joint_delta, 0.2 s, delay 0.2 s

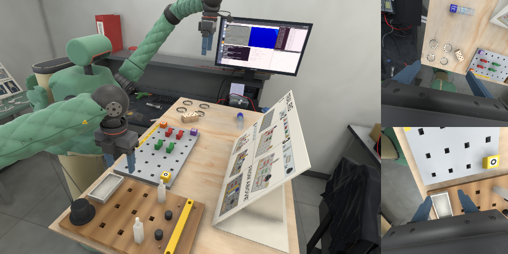R joints -23 101 50 124 114 -105 -43, 515 -462 1151, 0 1 -100, 100 -5 0, 63. L joints 151 32 -116 94 -40 98 -126, 632 111 1401, 0 0 -100, 0 -100 0, 110. Torso joints 553. Base. Camera 817 -861 1581, -20 83 -52, 96 27 6

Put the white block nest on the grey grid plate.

R519425496505457439462500 L499501499500499500499500 B500500500
